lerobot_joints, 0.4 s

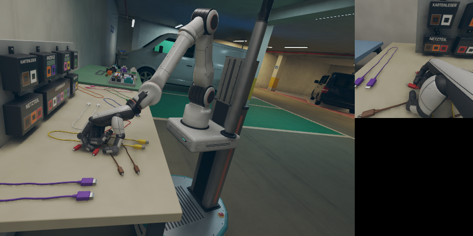R joints -22 13 133 42 -18 23, 604 221 849, 24 48 -85, 90 -44 1, 10, tips 25 44 154, 25 89 157, 9 61 105, -14 57 94, -30 56 85. Torso joints 448. Base. Camera 690 812 1210, -50 -81 -31, -86 47 18
{"j1.pos": -21.8, "j2.pos": 12.9, "j3.pos": 132.7, "j4.pos": 42.0, "j5.pos": -18.3, "j6.pos": 23.1, "grip.pos": 7, "thumb_x.pos": 24.5, "thumb_y.pos": 43.7, "thumb_z.pos": 154.1, "index_x.pos": 25.1, "index_y.pos": 89.2, "index_z.pos": 156.6, "middle_x.pos": 9.1, "middle_y.pos": 61.2, "middle_z.pos": 104.9, "ring_x.pos": -13.9, "ring_y.pos": 57.3, "ring_z.pos": 94.3, "little_x.pos": -30.3, "little_y.pos": 55.6, "little_z.pos": 84.5, "t1.pos": 448.1, "forward.pos": 0.0, "left.pos": 0.0, "turn_left.pos": 0.0}

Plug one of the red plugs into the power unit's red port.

{"j1.pos": -21.8, "j2.pos": 13.4, "j3.pos": 132.7, "j4.pos": 41.3, "j5.pos": -18.8, "j6.pos": 24.2, "grip.pos": 4, "thumb_x.pos": 23.8, "thumb_y.pos": 46.7, "thumb_z.pos": 154.9, "index_x.pos": 25.1, "index_y.pos": 84.1, "index_z.pos": 156.5, "middle_x.pos": 9.1, "middle_y.pos": 61.3, "middle_z.pos": 105.1, "ring_x.pos": -14.0, "ring_y.pos": 57.5, "ring_z.pos": 94.3, "little_x.pos": -30.2, "little_y.pos": 55.6, "little_z.pos": 84.9, "t1.pos": 447.9, "forward.pos": -0.1, "left.pos": -0.1, "turn_left.pos": 0.0}
